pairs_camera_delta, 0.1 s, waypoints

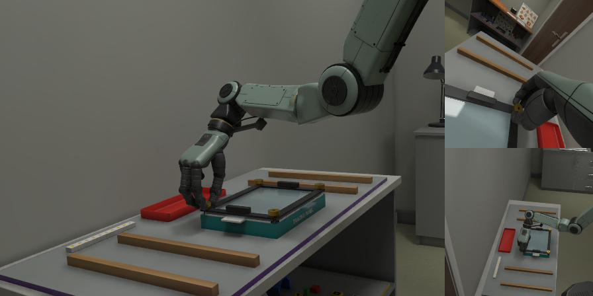R -37 124 1170, 5 99 15, -76 14 -63, 15, tips 20 40 148, 30 73 149, 8 76 149, -13 52 68. Base. Camera 370, -6 -99 -15

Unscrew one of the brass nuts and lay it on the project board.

position x=+0 y=-1 z=+3 rotation rx=-2.8 ry=-45.6 rz=-6.8 grip=-14 thumb thumb_x=-3 thumb_y=+12 thumb_z=-4 index index_x=-1 index_y=-5 index_z=-2 middle middle_x=+0 middle_y=-9 middle_z=-3 ring ring_x=+0 ring_y=+0 ring_z=+0 | base forward=+0 left=+0 turn_left=+0.0
